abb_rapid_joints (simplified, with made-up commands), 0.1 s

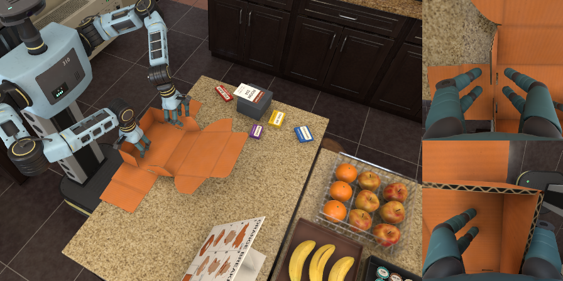R joints 93 27 -94 100 -90 86 70, 451 -54 886, 3 0 -100, -100 -5 -3, 52, tips 19 -34 131, 19 34 131, -19 34 131, -19 -34 131. L joints 115 30 -116 94 -83 70 -27, 547 126 932, 26 2 -97, 5 -100 -1, 36, tips 19 27 131, 19 -26 131, -19 -26 131, -19 26 131. Torso joints 624. Base. Camera 1046 -546 1883, -28 53 -80, 89 46 -1
T_ROB_R: MoveAbsJ [92.7,27.3,-94.1,100.1,-89.8,86.0,69.7], v10, fine, tool0;
T_ROB_R: g_MoveTo 52.3;
T_ROB_R: Set_thumb [18.6,-34.2,131.3];
T_ROB_R: Set_index [18.6,34.2,131.4];
T_ROB_R: Set_middle [-18.6,34.2,131.1];
T_ROB_R: Set_ring [-18.6,-33.9,131.3];
T_ROB_L: MoveAbsJ [115.0,30.4,-116.3,93.9,-83.0,69.5,-26.9], v10, fine, tool0;
T_ROB_L: g_MoveTo 36.4;
T_ROB_L: Set_thumb [18.6,26.7,131.3];
T_ROB_L: Set_index [18.6,-25.9,131.0];
T_ROB_L: Set_middle [-18.6,-26.4,131.0];
T_ROB_L: Set_ring [-18.6,25.9,131.0];
Set_torso [624.5];
Set_base [0.0,0.0,0.0];

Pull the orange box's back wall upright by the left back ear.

T_ROB_R: MoveAbsJ [91.7,26.9,-94.4,98.4,-89.0,85.9,68.3], v80, fine, tool0;
T_ROB_R: g_MoveTo 52.0;
T_ROB_R: Set_thumb [18.6,-35.4,131.3];
T_ROB_R: Set_index [18.6,34.0,131.8];
T_ROB_R: Set_middle [-18.6,33.8,131.0];
T_ROB_R: Set_ring [-18.6,-34.9,131.2];
T_ROB_L: MoveAbsJ [114.9,30.4,-116.3,93.7,-82.9,69.5,-27.2], v10, fine, tool0;
T_ROB_L: g_MoveTo 37.0;
T_ROB_L: Set_thumb [18.6,27.2,131.3];
T_ROB_L: Set_index [18.6,-26.2,131.1];
T_ROB_L: Set_middle [-18.6,-27.3,131.1];
T_ROB_L: Set_ring [-18.6,26.1,131.1];
Set_base [0.1,0.0,0.0];
